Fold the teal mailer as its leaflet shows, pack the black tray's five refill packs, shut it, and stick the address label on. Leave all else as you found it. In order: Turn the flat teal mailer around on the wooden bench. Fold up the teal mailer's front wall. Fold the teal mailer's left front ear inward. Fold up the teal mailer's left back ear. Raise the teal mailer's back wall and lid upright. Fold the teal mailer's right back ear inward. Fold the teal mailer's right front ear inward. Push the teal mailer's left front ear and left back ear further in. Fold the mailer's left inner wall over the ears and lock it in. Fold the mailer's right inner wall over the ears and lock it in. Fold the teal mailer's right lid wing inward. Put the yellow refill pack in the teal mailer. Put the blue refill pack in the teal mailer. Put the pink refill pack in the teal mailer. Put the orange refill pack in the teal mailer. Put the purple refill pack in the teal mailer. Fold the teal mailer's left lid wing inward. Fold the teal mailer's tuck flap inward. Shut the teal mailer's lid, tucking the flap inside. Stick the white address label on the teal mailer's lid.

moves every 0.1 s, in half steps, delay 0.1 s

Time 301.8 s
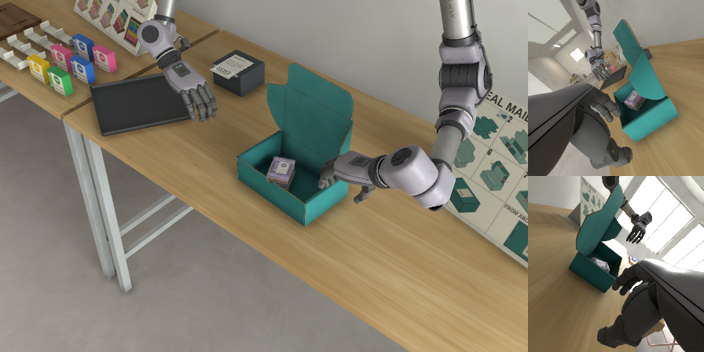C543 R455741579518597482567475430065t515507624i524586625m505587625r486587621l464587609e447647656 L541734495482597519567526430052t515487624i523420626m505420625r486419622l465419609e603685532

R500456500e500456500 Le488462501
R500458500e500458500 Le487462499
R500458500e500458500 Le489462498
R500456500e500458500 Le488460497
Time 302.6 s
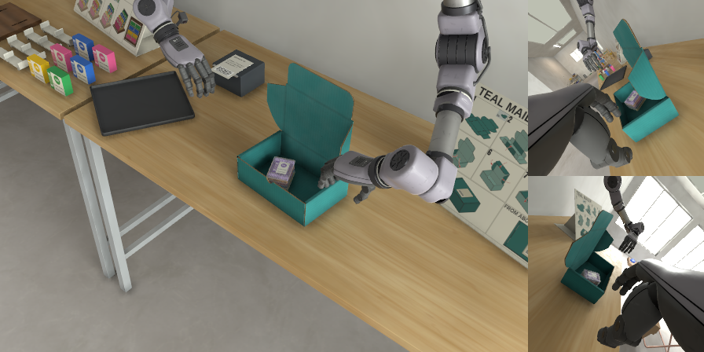C543 R455723579518597482567475430065t515507624i524586625m505587625r486587621l464587609e447628656 L541734495482597519567526430052t515487624i523420626m505420625r486419622l465419609e598668530

R500472500e500472500 Le491474494
R500476500e500476500 L500498500e492478496
R500480500e500480500 Le495482496
R500486500e500486500
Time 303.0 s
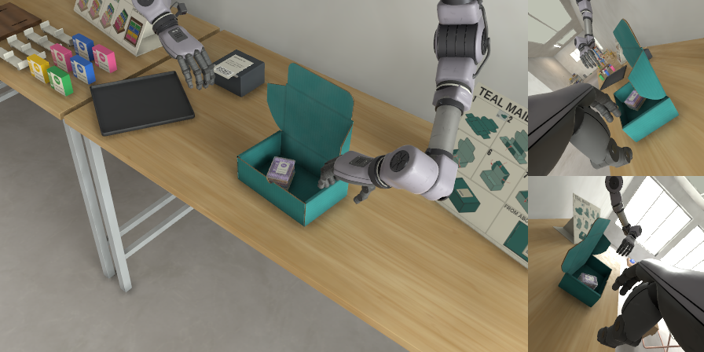C543 R455718579518597482567475430065t515507624i524586625m505587625r486587621l464587609e447623656 L541734495482597519567526430052t515487624i523420626m505420625r486419622l465419609e596663529

R500490500e500490500
hold
hold
hold
hold
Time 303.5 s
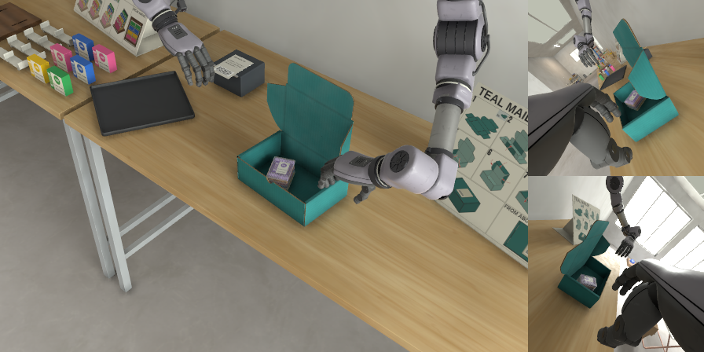C543 R455716579518597482567475430065t515507624i524586625m505587625r486587621l464587609e447622656 L541734495482597519567526430052t515487624i523420626m505420625r486419622l465419609e596662529

hold
L501500502 B500500499
L502500503 B501501497
L504498502500498500500 B501501496
L506498501500496500500 B501502494
L506500505 B501502493
